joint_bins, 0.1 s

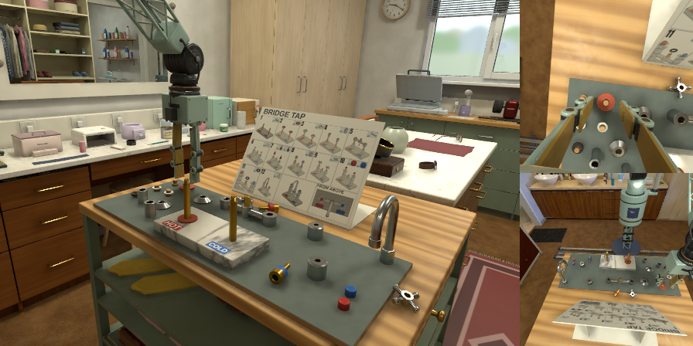R joints -7 59 74 0 47 8, 977 122 930, 0 0 -100, -1 -100 0, 62. Torso joints 233. Camera 323 -681 1257, 75 59 -30, 63 -78 4

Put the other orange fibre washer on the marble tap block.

128 129 128 128 127 128 91 128
